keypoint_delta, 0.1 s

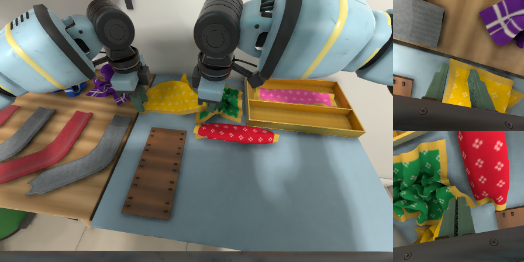R 38 317 307, 1 99 13, -21 13 -97, 2. L -161 345 350, 1 100 1, 6 -1 100, 31. Base. Head 0 54. Camera 373, 0 81 58, 100 0 0

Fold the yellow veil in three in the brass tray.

R500500500499501496501500504 L500503500500499500500499500 B500500500
